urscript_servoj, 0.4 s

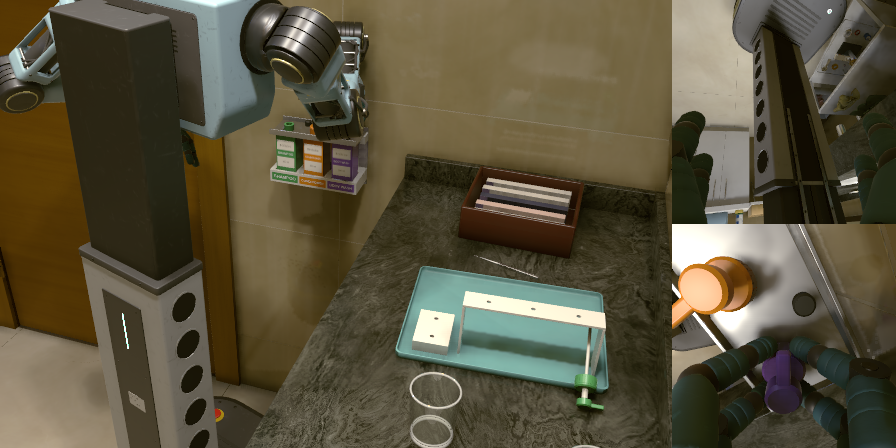R joints 39 -11 -30 69 11 -107 46, 509 -5 944, 0 1 -100, 98 -20 0, 8, tips 19 -12 130, 19 12 130, -19 11 130, -19 -11 130. L joints -41 40 9 137 -112 105 -32, 156 229 924, -41 -39 -82, 54 -83 13, 112, tips 19 66 131, 19 -66 131, -19 -66 131, -19 66 131. Torso joints 804. Base. Camera -816 -959 1644, 69 51 -51, 60 -80 1
servoj([0.6784, -0.1981, -0.5243, 1.1986, 0.1964, -1.8705, 0.7949]) # right
rq_move(236) # right
set_thumb([0.019, -0.012, 0.130]) # right
set_index([0.019, 0.012, 0.130]) # right
set_middle([-0.019, 0.011, 0.130]) # right
set_ring([-0.019, -0.011, 0.130]) # right
servoj([-0.7103, 0.6923, 0.1657, 2.3922, -1.9526, 1.8382, -0.5522]) # left
rq_move(0) # left
set_thumb([0.019, 0.066, 0.131]) # left
set_index([0.019, -0.066, 0.131]) # left
set_middle([-0.019, -0.066, 0.131]) # left
set_ring([-0.019, 0.066, 0.131]) # left
set_torso([0.804])
set_base([0.000, 0.000, 0.0000])

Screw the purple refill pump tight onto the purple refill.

servoj([0.7046, -0.1533, -0.5898, 1.2136, 0.2798, -1.8685, 0.4994]) # right
rq_move(191) # right
set_thumb([0.019, -0.023, 0.131]) # right
set_index([0.019, 0.023, 0.131]) # right
set_middle([-0.019, 0.023, 0.131]) # right
set_ring([-0.019, -0.023, 0.131]) # right
servoj([-0.7085, 0.6925, 0.1642, 2.3917, -1.9529, 1.8384, -0.5511]) # left
set_base([0.000, 0.000, 0.0003])
